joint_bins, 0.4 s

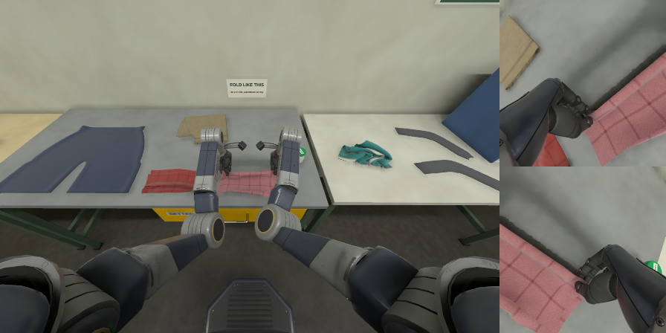R joints -33 53 53 60 -34 -81 -16, 591 -115 882, -35 0 -94, 93 9 -35, 0, tips 16 41 123, 21 55 126, 4 55 125, -13 49 121, -28 51 109. L joints -22 46 26 59 -16 -86 -4, 591 106 882, -35 0 -94, -93 9 35, 0, tips 18 -37 124, 24 -49 125, 4 -49 125, -13 -47 122, -27 -49 109. Torso joints 635. Base. Head 0 50. Camera 112 0 1492, 64 0 -77, 0 -100 0

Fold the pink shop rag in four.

151 146 121 78 118 140 139 0 128 128 128 128 128 128 128 128 128 128 128 128 128 128 128 142 154 125 75 123 143 132 0 128 128 128 128 128 128 128 128 128 128 128 128 128 128 128 128 128 128 128 128 128
